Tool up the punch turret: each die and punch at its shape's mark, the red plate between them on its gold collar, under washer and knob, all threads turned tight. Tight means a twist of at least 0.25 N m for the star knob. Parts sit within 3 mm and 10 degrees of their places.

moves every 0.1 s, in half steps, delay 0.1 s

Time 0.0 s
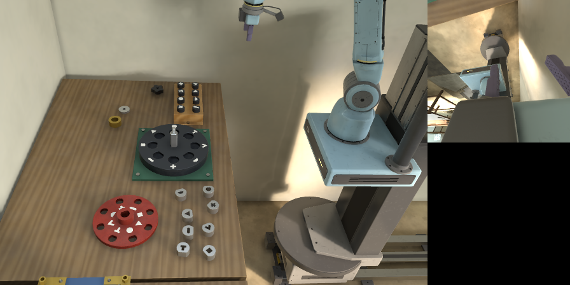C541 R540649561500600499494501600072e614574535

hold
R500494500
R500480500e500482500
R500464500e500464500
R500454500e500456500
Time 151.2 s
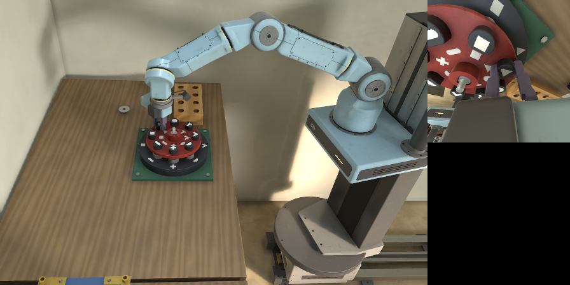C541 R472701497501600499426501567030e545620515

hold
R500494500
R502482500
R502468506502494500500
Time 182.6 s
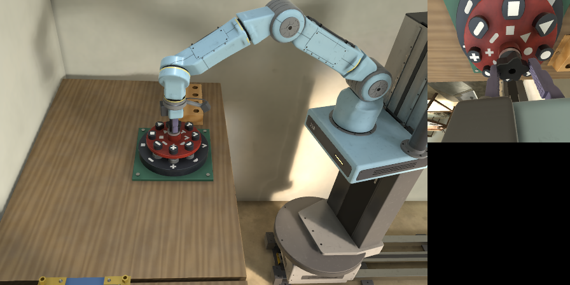C541 R482690482500600499499501600046e555607501

R482498507502616500500
R484498511502616500500
R486498514502616500500
R489498516502616500500
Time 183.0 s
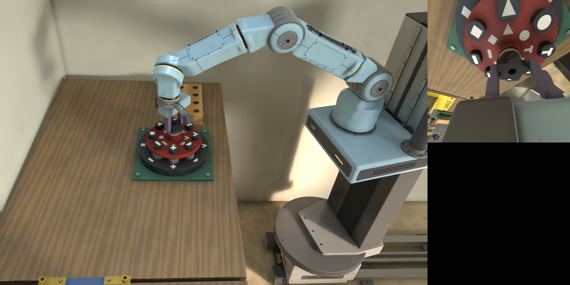C541 R478691483500600499576501565046e554611496

R493498518502616500500
R497498520502616500500
R501498520502616500500
R507498520502616500500
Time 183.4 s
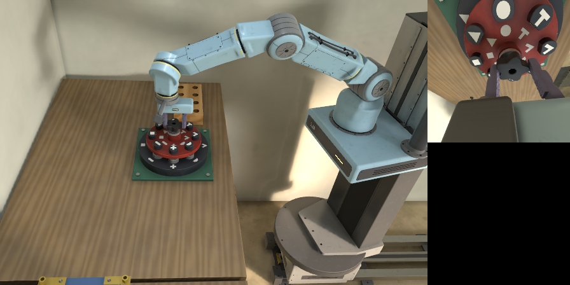C541 R477691488500600499599500483046e554613491

R511498520502616500500
R513498518500612500500
R516496513500612500500
R514496510502590500500
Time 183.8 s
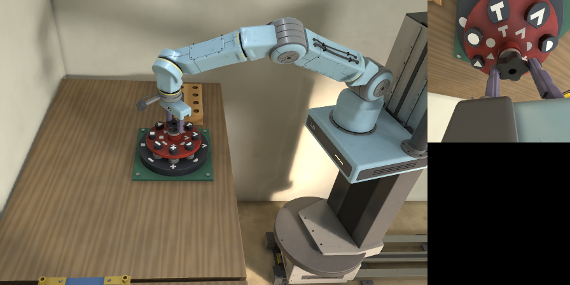C541 R480691491500600499552499414046e557613485

R510496506500560500500
R506496504500532500500
hold
hold
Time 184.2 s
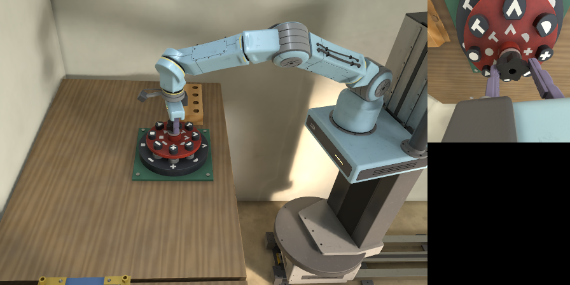C541 R481691491500600499525499403046e558614482

R500496502500500500513
hold
hold
hold
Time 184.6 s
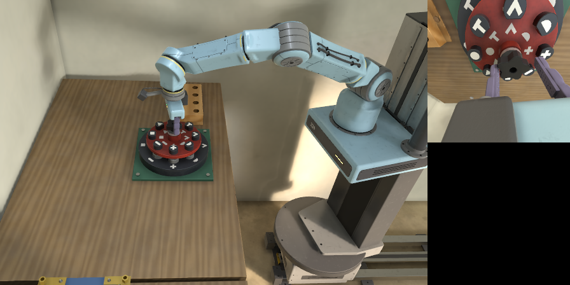C541 R481690492500600499524499403059e558613483

R500502500
R498502502500490500500
R494500506500476500500
R486500502500450500500
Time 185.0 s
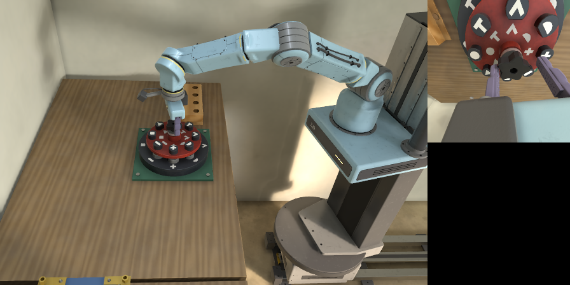C541 R480691492500600499532499405059e558613484

R480500495500416498500
R478502487500394498500
R481500481500386500500
R487500474500386500500
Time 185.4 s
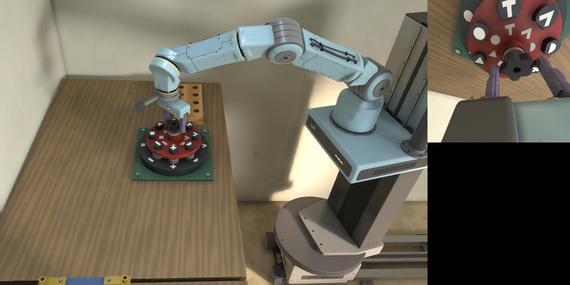C541 R476691490500600499587499451059e554615490

R493500472500384500500
R499502474500384498500
R505500472500384498500
R511500474500386500500
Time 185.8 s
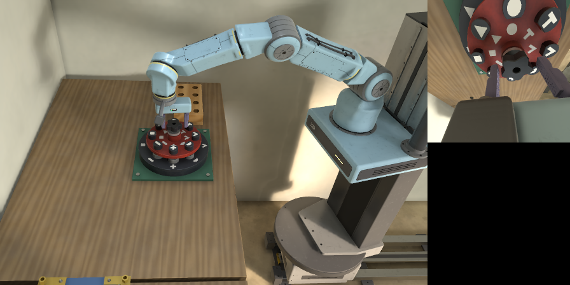C541 R476690484501600500593500537059e553614494

R515500477498386500500
R519500481500384498500
R524500487500386498500
R528500491500386500500
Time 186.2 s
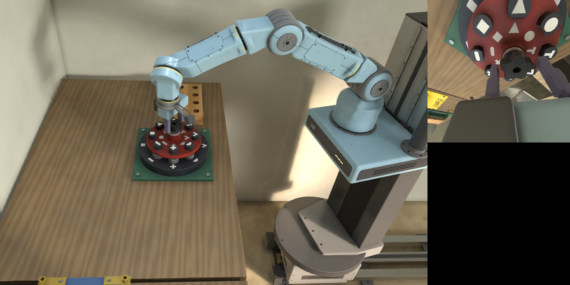C541 R480691480501600499532500595059e554610497

R528498499500384500500
R528500503500384500500
R526500509498386500500
R523500517500384498500
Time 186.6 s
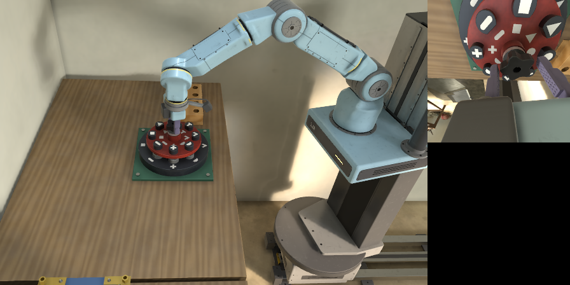C541 R486690481500600499448501585059e556604505

R519500521500384500500
R515502522500386500500
R511500526500390500500
R503500526500394500500
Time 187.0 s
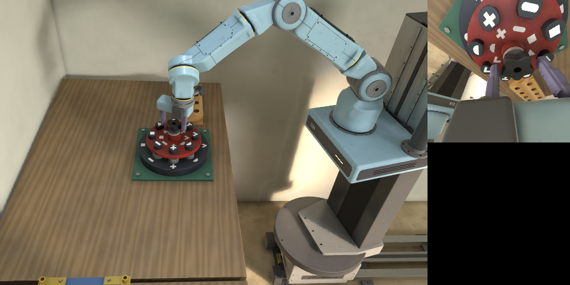C541 R489690486500600500401500516059e556601514

R495500524500396498500
R491500518500410498500
R486500510498438500500
R488500502498464500460
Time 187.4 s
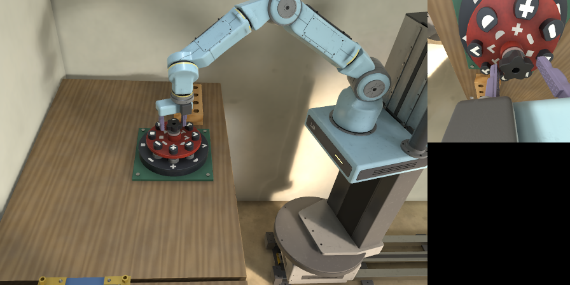C541 R487690490500600499412500453059e554604521

R494500500500484500460
R498500500500496500460
R500500500500500500460
R500500500500500500490
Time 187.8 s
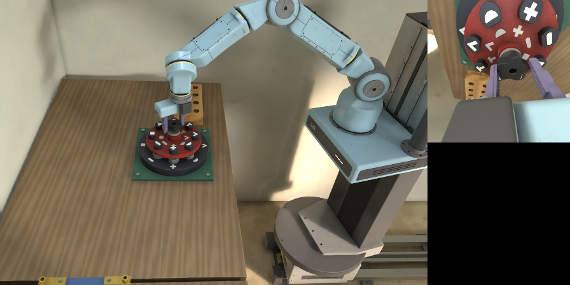C541 R486690490500600499416500447046e553604521

R500500500500500500490
R500500500500506500490
R502500498500520500500
R504500494500542500500
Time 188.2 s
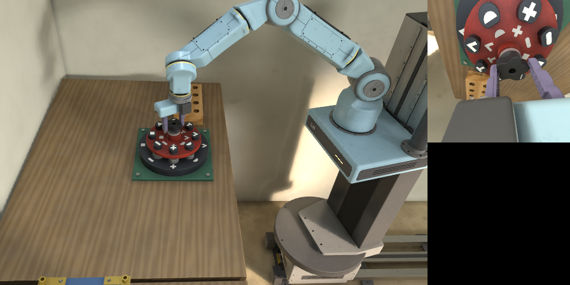C541 R487690489500600499412500452046e554604521

R504500488502572500500
R503500484502596500500
R501500482500608500500
R497500482500608500500
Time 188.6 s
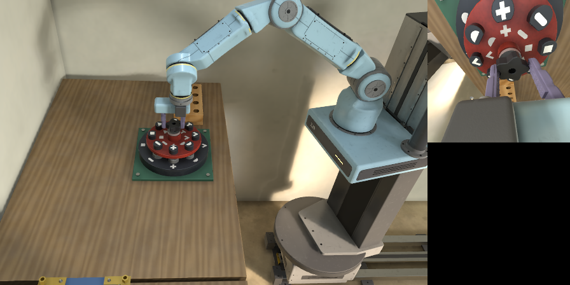C541 R487690486500600499401501516046e555603514

R493500484502610500500e501506466
R489500484502612500500
R486500488502614500500
R484500491502614500500
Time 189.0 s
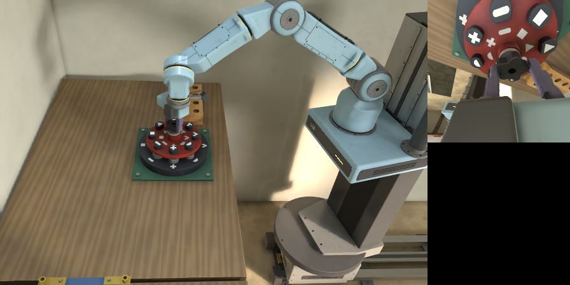C541 R485691482500600499446501584046e555605506

R482500495502614500500
R482500499502616500500
R482500503502616500500
R482500507502616500500
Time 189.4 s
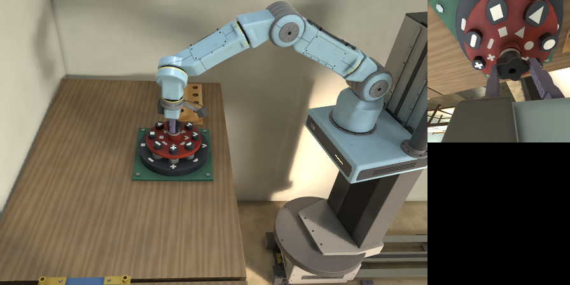C541 R480691482500600499529501596046e554609499

R484500513502618500500
R486500514502616500500
R491498516502614500500
R495498520502616500500
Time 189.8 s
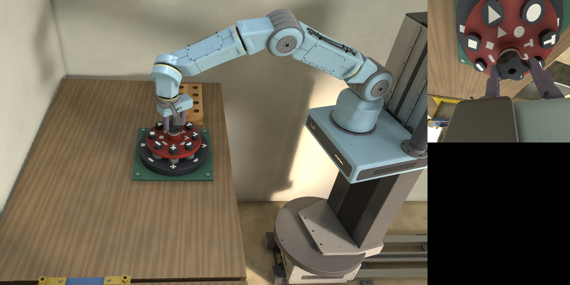C541 R477691485500600499592500539046e554612494

R499498520502616500500
R503498520502616500500
R507498520500616500500
R511498518500616500500
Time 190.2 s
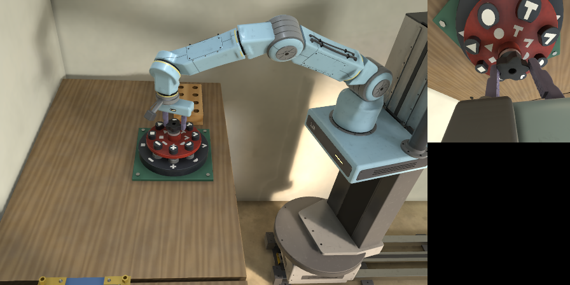C541 R478691489500600499589499455046e555613489

R515498516500614500500
R516498511502606500500
R514498508502580500500
R508496504502546500500
